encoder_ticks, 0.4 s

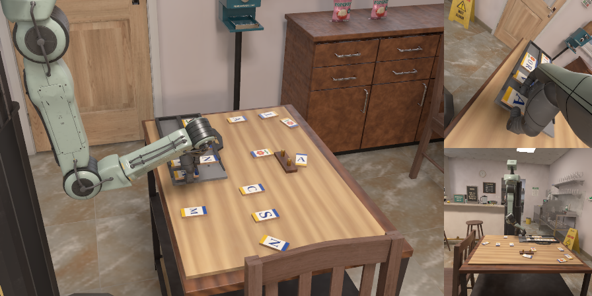R joints -14 0 113 40 -108 -75, 385 205 35, -1 2 -100, -22 97 2, 19, tips 23 30 129, 23 82 130, 8 54 76, -14 52 67. Torso joints 658. Base. Camera 470 -1107 944, 2 85 -52, 100 -1 1
1894,2043,3337,2507,824,1196,19,23,30,129,23,82,130,8,54,76,-14,52,67,658,0,0,2048

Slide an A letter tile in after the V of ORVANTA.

1868,2039,3319,2495,853,1196,3,23,36,126,24,75,128,8,54,76,-14,52,67,658,0,0,2048
